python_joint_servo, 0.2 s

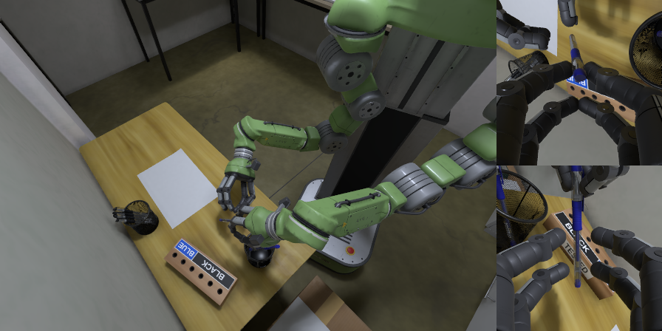R joints 53 -37 45 104 95 -98 15, 461 -324 151, 89 31 -32, 45 -62 64, 21, tips 18 -19 146, 18 18 146, -18 18 146, -18 -18 146. L joints -36 19 60 35 62 -105 -26, 514 -268 185, 5 -63 -77, 19 76 -62, 7, tips 18 10 147, 18 -13 147, -18 -7 146, -18 7 146. Torso joints 609. Base. Camera 694 -109 805, -48 -32 -82, -50 87 -4
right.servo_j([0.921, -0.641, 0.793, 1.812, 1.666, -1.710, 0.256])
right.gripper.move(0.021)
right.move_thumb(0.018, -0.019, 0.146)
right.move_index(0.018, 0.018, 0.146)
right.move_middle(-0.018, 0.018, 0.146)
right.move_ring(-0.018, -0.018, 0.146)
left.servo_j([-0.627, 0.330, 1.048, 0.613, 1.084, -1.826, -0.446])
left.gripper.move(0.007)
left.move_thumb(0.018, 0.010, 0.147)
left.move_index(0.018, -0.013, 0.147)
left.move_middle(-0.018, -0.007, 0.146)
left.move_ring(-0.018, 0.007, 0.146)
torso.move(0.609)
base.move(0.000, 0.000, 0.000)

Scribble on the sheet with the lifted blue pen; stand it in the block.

right.servo_j([0.848, -0.618, 0.773, 1.789, 1.610, -1.619, 0.244])
right.gripper.move(0.005)
right.move_thumb(0.018, -0.014, 0.145)
right.move_index(0.018, 0.012, 0.145)
right.move_middle(-0.018, 0.012, 0.145)
right.move_ring(-0.018, -0.013, 0.144)
left.gripper.move(0.000)
left.move_thumb(0.018, 0.005, 0.145)
left.move_index(0.018, -0.005, 0.144)
left.move_middle(-0.018, -0.003, 0.145)
left.move_ring(-0.018, 0.003, 0.145)
